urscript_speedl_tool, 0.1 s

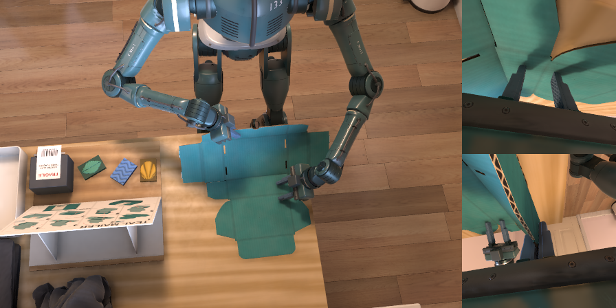R 46 1425 619, 55 83 3, -11 4 99, 3. L 201 1544 466, -59 80 -4, 10 2 -100, 41. Base. Camera 2323, 2 93 36, 100 -2 0

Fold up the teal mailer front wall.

speedl(in_tool([-0.062, -0.182, -0.084, -0.47, -0.01, 0.28]), a=5) # right
rq_move(255) # right
speedl(in_tool([-0.003, 0.009, -0.005, 0.26, -0.02, -0.20]), a=5) # left
rq_move(162) # left
set_base([0.000, 0.000, 0.00])
